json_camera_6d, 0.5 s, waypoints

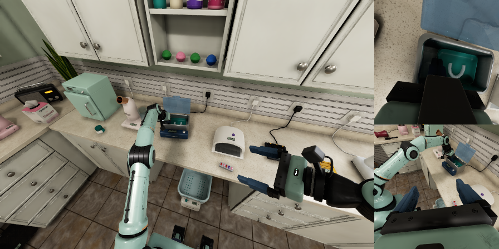R 185 118 374, -69 -8 72, 54 -72 44, 94. L -135 -24 915, 23 26 94, 97 -7 -22, 3. Camera 707, 0 -70 -71
{"right": {"position": [0.185, 0.118, 0.374], "rotation": [-0.485, -0.691, -0.535, 0.539, -0.719, 0.439], "gripper": 0.094}, "left": {"position": [-0.135, -0.024, 0.915], "rotation": [-0.011, -0.963, 0.268, 0.973, -0.072, -0.219], "gripper": 0.003}}

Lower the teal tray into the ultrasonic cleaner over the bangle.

{"right": {"position": [0.185, 0.118, 0.373], "rotation": [-0.485, -0.691, -0.535, 0.539, -0.719, 0.439], "gripper": 0.094}, "left": {"position": [-0.136, -0.024, 0.913], "rotation": [-0.012, -0.963, 0.269, 0.973, -0.073, -0.220], "gripper": 0.018}}
